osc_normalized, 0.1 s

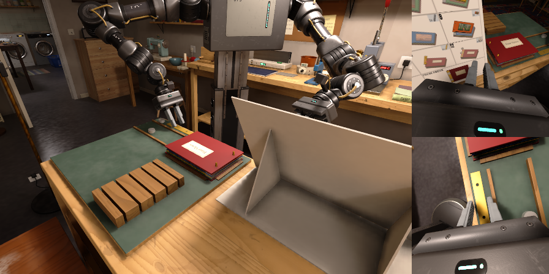R 348 -352 37, 44 32 -84, 59 -81 0, 31. L 665 -68 135, 20 -86 -48, -98 -14 -15, 15. Base. Camera 1156 -391 413, -86 17 -48, 19 98 0

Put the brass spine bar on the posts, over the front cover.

[0.001, 0.001, -0.015, 0.000, 0.000, 0.000, 0.44, 0.000, 0.000, 0.000, 0.000, 0.000, 0.000, 0.73, 0.000, 0.000, 0.000]
